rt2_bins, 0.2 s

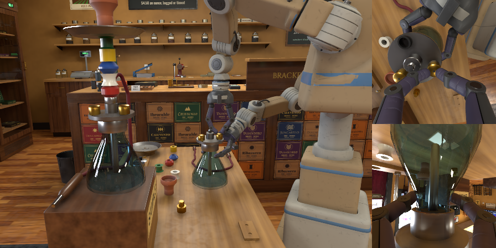R 404 140 121, 31 83 -46, -94 35 0, 49, tips 0 -34 146, 0 32 146. L 369 144 215, 1 0 -100, -96 -29 -1, 7, tips 0 10 144, 0 -14 146. Base. Camera -4 1048 462, 48 -85 -22, -87 -49 -1

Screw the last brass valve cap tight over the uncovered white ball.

0 128 128 128 128 128 128 187 128 128 128 128 128 128 129 128 128 128 128 127 255 128 128 128 128 128 128 128 128 128
